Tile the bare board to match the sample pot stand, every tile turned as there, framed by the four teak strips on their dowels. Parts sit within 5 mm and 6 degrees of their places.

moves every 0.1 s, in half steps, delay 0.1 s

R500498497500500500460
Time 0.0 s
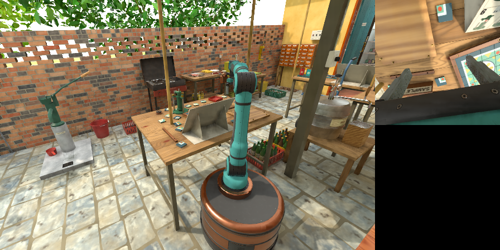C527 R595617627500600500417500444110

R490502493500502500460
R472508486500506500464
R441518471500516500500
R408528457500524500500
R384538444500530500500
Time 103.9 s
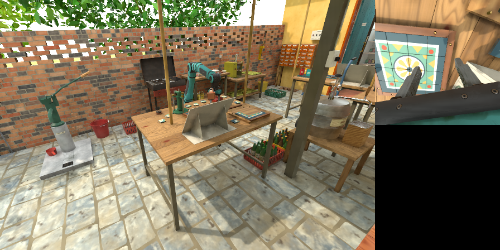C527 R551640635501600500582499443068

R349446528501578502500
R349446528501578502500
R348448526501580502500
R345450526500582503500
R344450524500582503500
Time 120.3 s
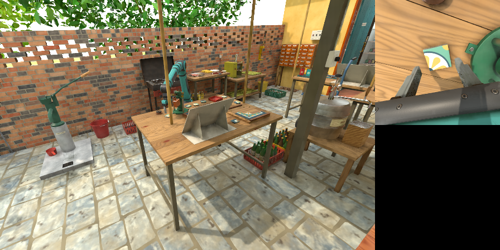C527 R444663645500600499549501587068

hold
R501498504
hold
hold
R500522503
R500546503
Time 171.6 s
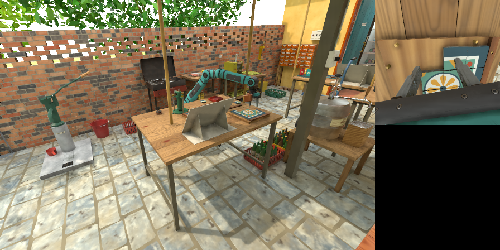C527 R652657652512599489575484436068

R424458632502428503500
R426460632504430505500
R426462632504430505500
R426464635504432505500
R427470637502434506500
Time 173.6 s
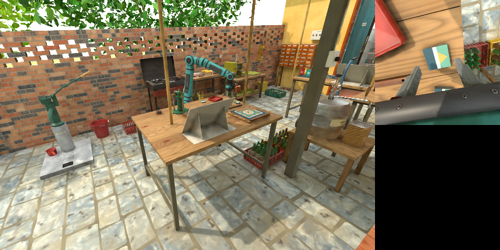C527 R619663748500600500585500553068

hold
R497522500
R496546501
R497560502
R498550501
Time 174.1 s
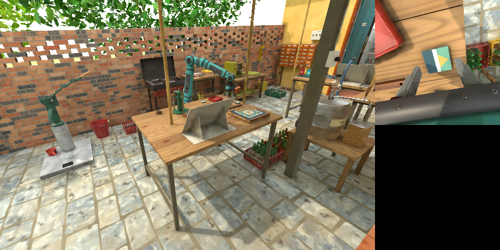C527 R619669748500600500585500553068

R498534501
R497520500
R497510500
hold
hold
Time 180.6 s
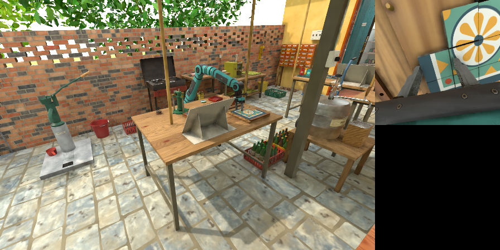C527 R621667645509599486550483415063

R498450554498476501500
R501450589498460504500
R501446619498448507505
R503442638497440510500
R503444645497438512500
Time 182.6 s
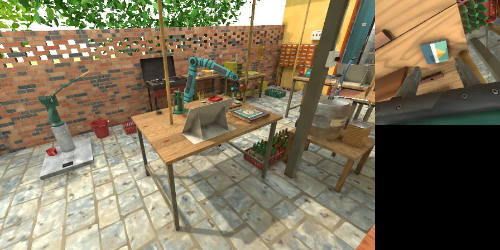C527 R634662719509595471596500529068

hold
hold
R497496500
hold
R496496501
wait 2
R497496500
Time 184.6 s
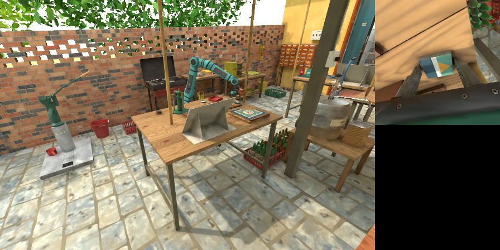C527 R634674719509595470596500528068

hold
hold
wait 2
R498478501
R497456500
R490424493
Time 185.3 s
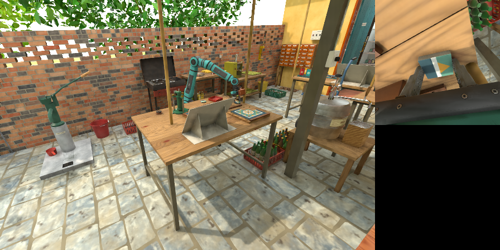C527 R634672719509595470596500528057

R481402482
R473382468
R469378456500502500500
R469396441500510500500
R465424424500524500500
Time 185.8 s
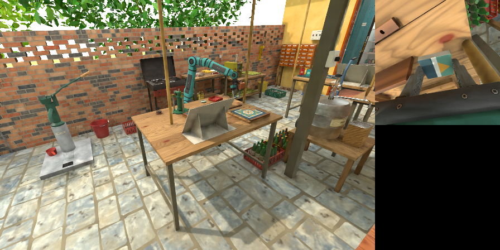C527 R630650713509595470596500528057

R467460400500544500500
R471490377500564500500
R483520363501582502500
R495540359498592501500
R507554362498598501500
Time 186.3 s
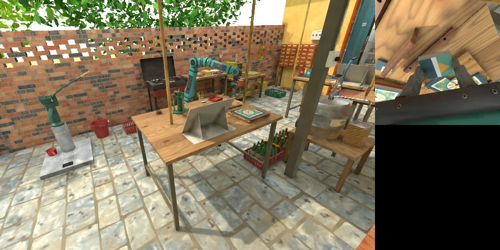C527 R625645689496595470599499486057

R516562371498600501500
R522564382498598501500
R525562394500590503500
R521548417500570503500
R513534443500548500500
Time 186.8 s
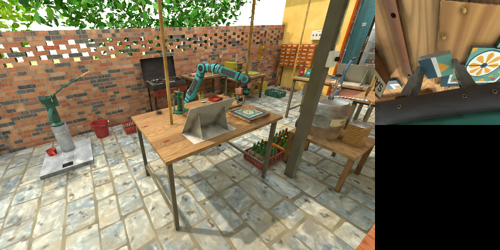C527 R629658664478595479569500428057

R506516471500524500500
R500504490499510498500
hold
hold
hold
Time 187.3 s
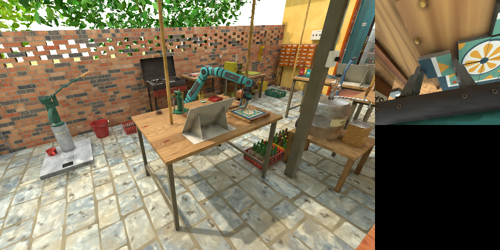C527 R631662657473595484552500414057

hold
hold
hold
R500498500
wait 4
R497504502
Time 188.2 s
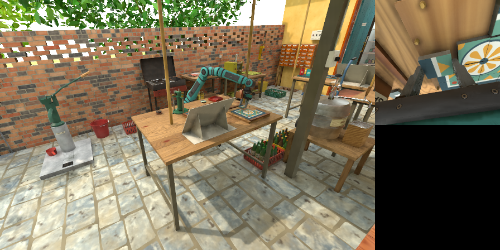C527 R631663657473595484552500414057

R497514502501500502500
R497520500
R497522500
R497518500
R496514501
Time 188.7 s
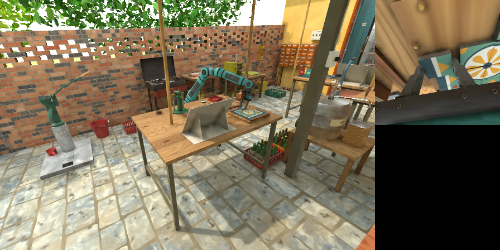C527 R631667657473595484552501414057

hold
hold
R497498500
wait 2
R497498500500500500510
R497498500500500500506
hold
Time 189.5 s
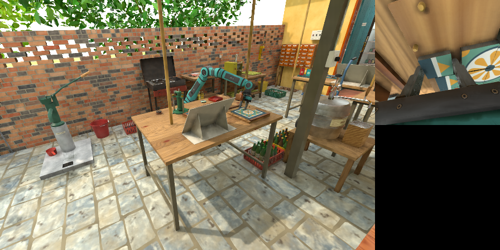C527 R631668657473595484552501414064

hold
R498494501492498496500
R500490503480492487500
R500486503474490485500
R500486503476492485500
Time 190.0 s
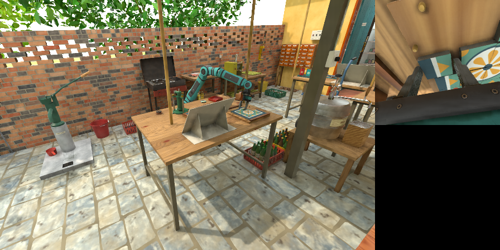C527 R631667657478594475554491417063

R504492495486494491500
R510496483
R510498477
R510498480
R505496486
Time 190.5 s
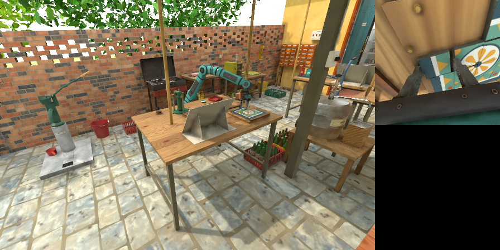C527 R633667654482593469556484419063

hold
hold
hold
R497480502
R494464505
R476458508502498496500
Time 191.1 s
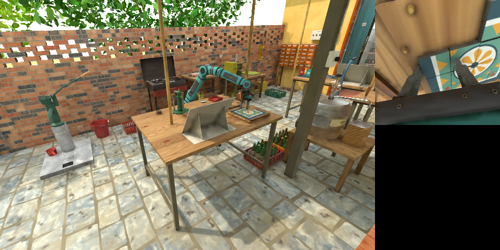C527 R634665653482593469556483419063

R452464509505494494500
R416476511513490488500
R386484515521486482505
R366488518530482477500
R358490521535480474500
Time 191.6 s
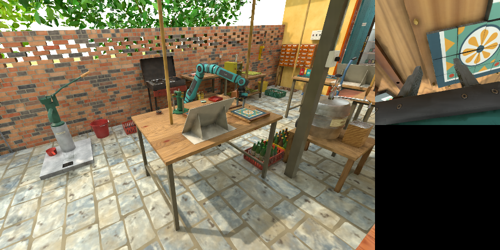C527 R618660655492597477560486421068

R357494529537482473500
R359496538538484471500
R365498556541490472500
R377500572541496472500
R396506588533504478500
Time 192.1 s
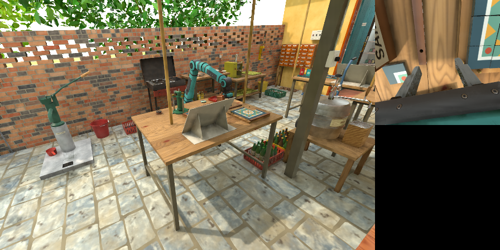C527 R588659663514599506567495426068

R415510596525510484500
R441512584516510491500
R463510560508508497500
R481506532
R492502513501502502500
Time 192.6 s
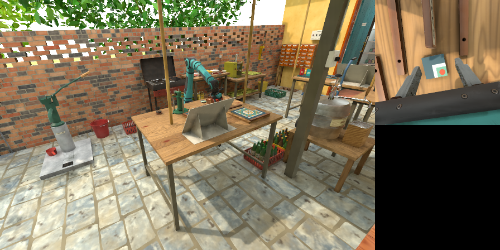C527 R573662680525595519563499422068

hold
hold
R498522504
R499546506501500502500
R499558506
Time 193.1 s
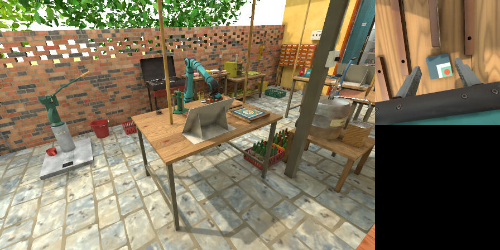C527 R572664681524595519562500422068

R500552503
R498534501
R498522501
hold
hold
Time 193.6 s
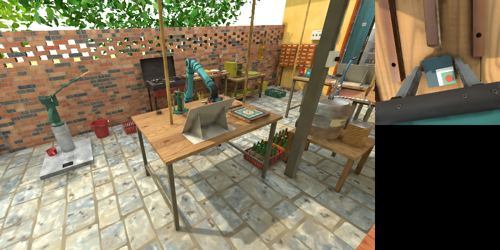C527 R573674681524595520562501422068

R498498501
R498498501500500500480
hold
hold
hold
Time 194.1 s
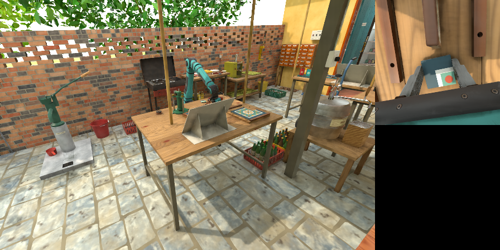C527 R573674681524595520562501422057

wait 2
R498478501
R499456498
R501434482500498500500
R506422461500496500500
R523418438
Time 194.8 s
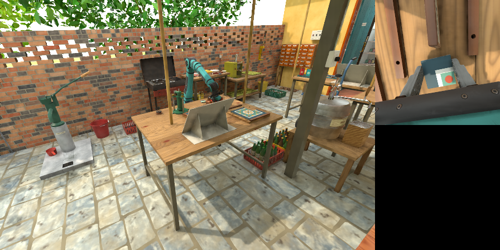C527 R573665678523595520563501422057

R544420425
R577440423
R605464427499504498500
R630490440499506498500
R647506456499510498500
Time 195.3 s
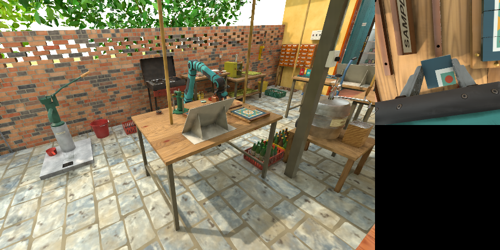C527 R590653663523595520562501422057

R655516474499510498500
R659520486500510497500
R660520500500510497500
R659522509500510497500
R654524515499510498500
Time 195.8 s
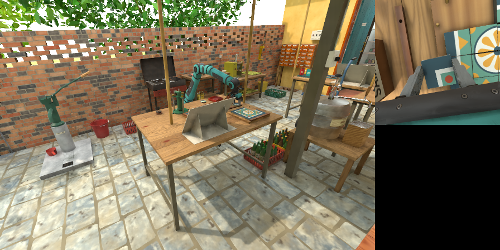C527 R625658660525595518557501418057

R643526518499510498500
R612522516499508498500
R577514513500506497500
R540506507
hold
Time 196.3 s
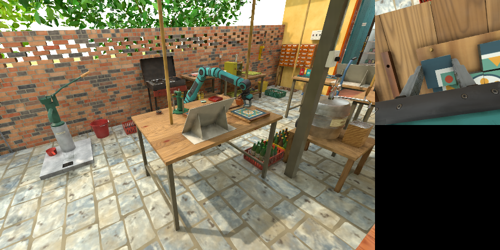C527 R648662663526595516552500415057

hold
hold
hold
R498506501501502502500
R498516501
R498522501
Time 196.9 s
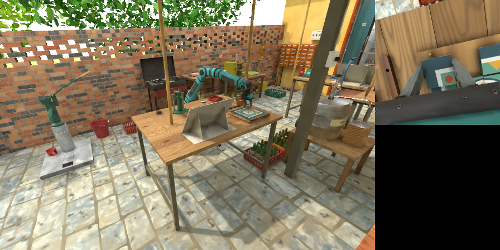C527 R648664663526595517551501414057

R497522500
R494518499
R494514499
R494506499
hold
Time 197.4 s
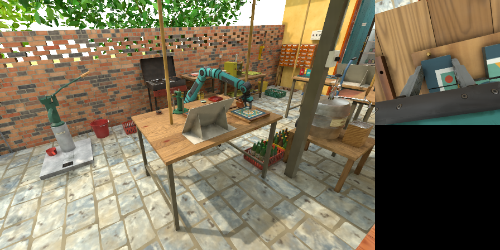C527 R648668663526595517551501414057

hold
R497498500
R496498498
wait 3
R498498501500502500511
hold
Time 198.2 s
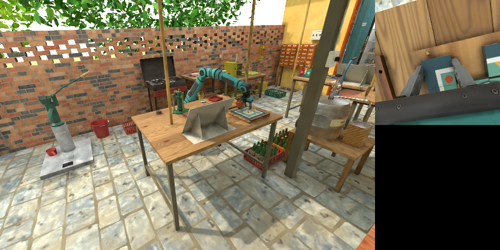C527 R648668662526595517551501414057

hold
hold
R496494501
R496478501
R492460503500496500500
R478448517498484501500
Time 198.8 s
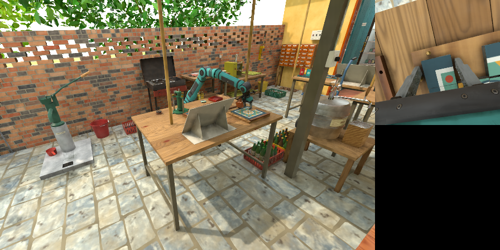C527 R648667663526595516550501414068

R454448535498468501500
R421444559498446501500
R395438576497428502500
R379436588494418505500
R371440591492414506500
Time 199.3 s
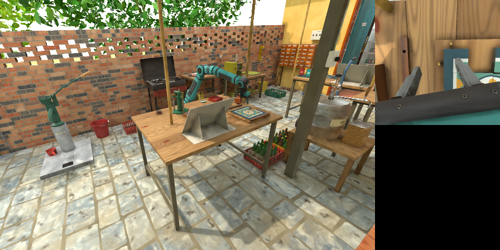C527 R634655673518596522577500436068

R367448592491410504500
R365458593491408504500
R363470594490406503500
R365480596488404501500
R365496596490402500500
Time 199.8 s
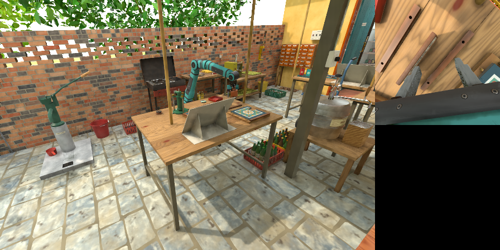C527 R605646693501598521600500499068

R365506596489400498500
R369520595489400496500
R371526594490400493500
R373534594491400492500
R375538593491402492500
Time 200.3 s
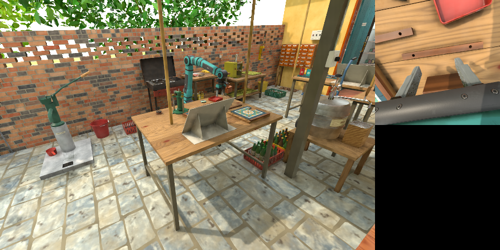C527 R576649713493599509573499569068

R375542593493402490500
R378544594494402489500
R381542591499404488500
R389540585500410490500
R413530567501430494500
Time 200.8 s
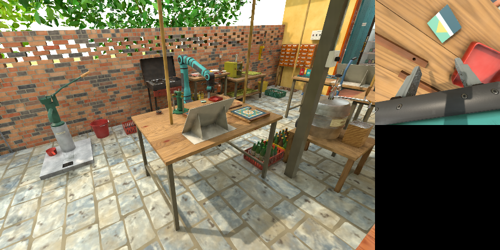C527 R549659733498600500507500600068

R439520548500450497500
R468510524502474499500
hold
R496500501
hold
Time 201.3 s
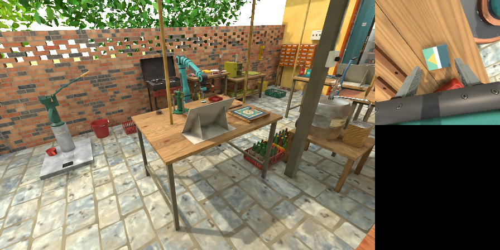C527 R539663741500600500477500597068

R497498500500500500500
hold
hold
R499524498
R499548498
R499560498498500501500
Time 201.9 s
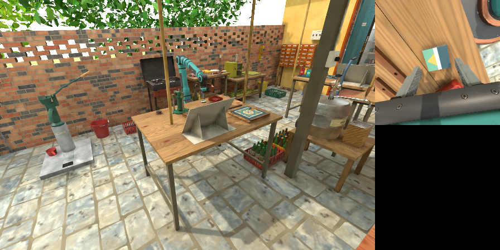C527 R539667741500600501477499597068

R497550500
R498534501
R497522500
hold
hold
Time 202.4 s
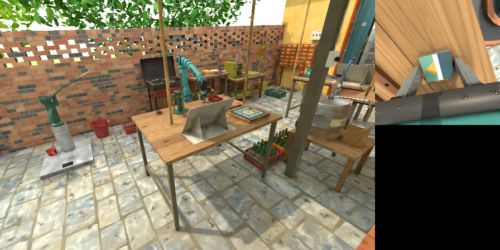C527 R539675741499600500477500597068

hold
R498498501499500498480
hold
hold
hold
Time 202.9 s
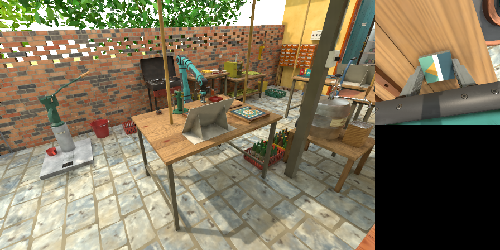C527 R539675741500600499477501597057

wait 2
R499476498
R502452496
R519428478502504499500
R542416459502512499500
R573414433501520502500
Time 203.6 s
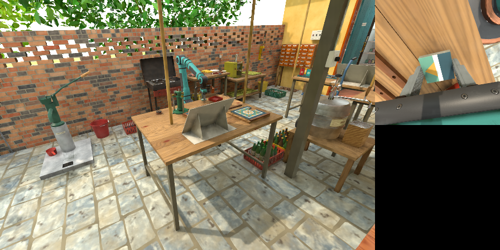C527 R542664738500600500480500598057

R593420418500528500500
R608430407500532500500
R614440402500536500500
R617450400500538500500
R619456396499540498500
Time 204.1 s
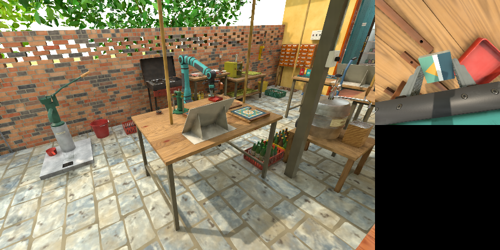C527 R565649719499600500504500600057

R618464394499540498500
R617470393499542498500
R617482393499542498500
R619490392499542498500
R620500393499542498500
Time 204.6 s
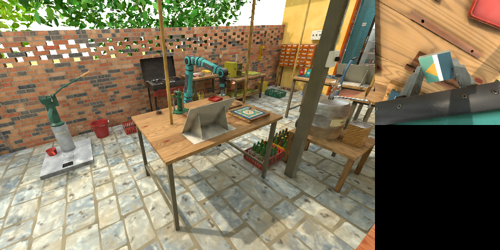C527 R592644695499600500536500593057

R621508395499542498500
R622518396499542498500
R623526401499540498500
R625536407499538498500
R626542411499536498500
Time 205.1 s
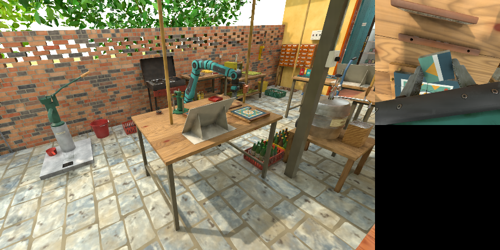C527 R620648673500600500563500578057

R627548413499536498500
R627552416500534500500
R624554422500534500500
R616550428499532498500
R591538445499526498500
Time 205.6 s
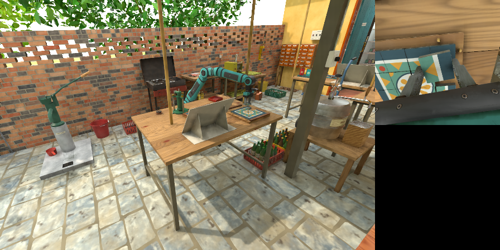C527 R648660656499600501581500558057

R563524461499518498500
R531510482
R511502492
hold
hold
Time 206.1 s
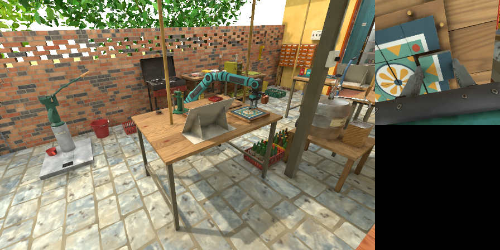C527 R657663650500600500585500552057

hold
R498504501498502501500
R497510502
R497514502
R496512501
R497508500
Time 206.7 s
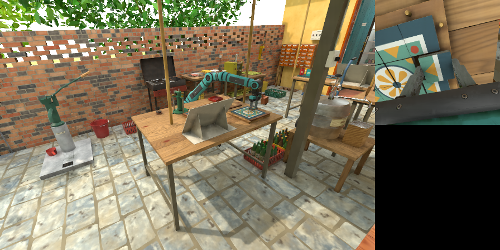C527 R656666651499600499586501551057

R497506500
hold
hold
hold
R498502501
R498508501
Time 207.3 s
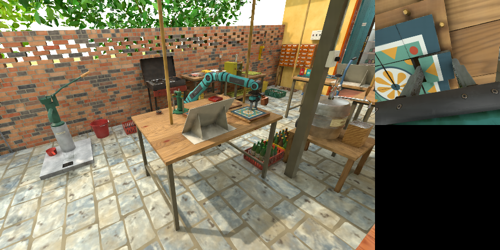C527 R656667651499600499586501551057

R498508501
R497506500
hold
R497500500500500500510
R497498500500500500506
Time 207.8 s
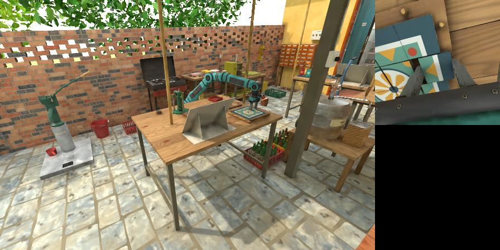C527 R657669651499600500586501551063

hold
hold
R498496501498500501500
R498492501492500513500
R498488501486500525500
